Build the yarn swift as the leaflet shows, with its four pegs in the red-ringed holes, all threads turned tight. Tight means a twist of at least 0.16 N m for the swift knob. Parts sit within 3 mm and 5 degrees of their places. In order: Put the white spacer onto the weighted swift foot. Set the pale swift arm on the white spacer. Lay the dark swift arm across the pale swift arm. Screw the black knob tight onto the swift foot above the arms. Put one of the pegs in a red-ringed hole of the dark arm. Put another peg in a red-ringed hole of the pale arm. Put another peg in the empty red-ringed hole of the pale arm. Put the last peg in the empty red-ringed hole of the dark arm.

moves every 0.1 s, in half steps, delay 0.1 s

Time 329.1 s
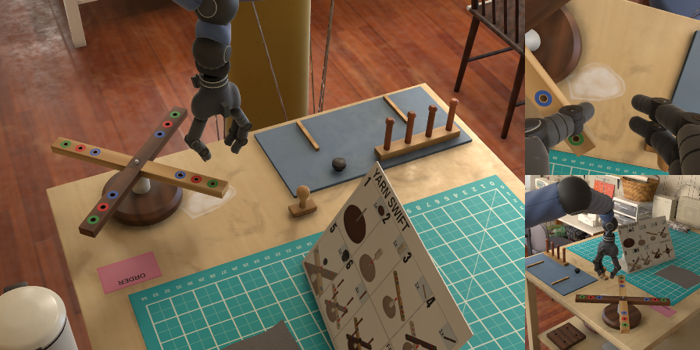C543 R473777573500600502580499560045t500466677i515533678m485533679e395652636

R562502519500464500500e545492486
R562500519499462498500
R563500520499462498500
R562502522500464500500
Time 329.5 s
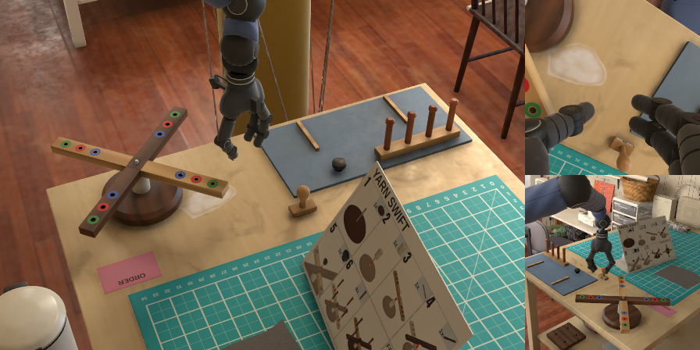C543 R486778577499600502561499580045t500466677i515533678m485533679e405649633

R562502519500464500500
R562502519499462498500e549494491
R563502520499462498500
R562502522499464498500
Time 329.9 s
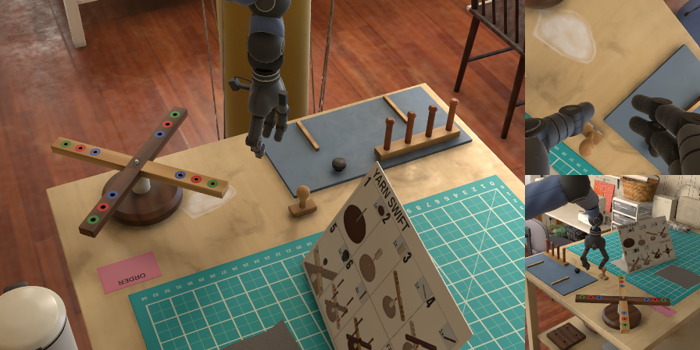C543 R499779580499600501536499593045t500466677i515533678m485533679e416647632

R563504520499464498500
R562504519500462500500
R562506519500462500500
R563508520499464498500e555498494
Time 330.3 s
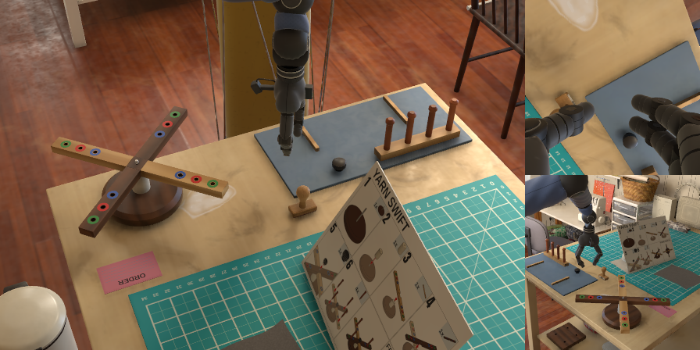C543 R511780584499600501513499599045t500466677i515533678m485533679e424647630

R562508522499464498500
R561510520499462498500
R561514520499464498500
R562520519500468500500
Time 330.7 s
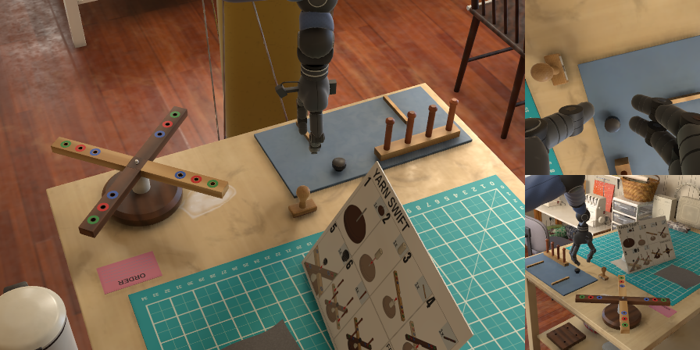C543 R524783588499600500485500599045t500466677i515533678m485533679e435646629

R559526519500476500500
R554534518499482498500
R540536514e538526490
R526536510
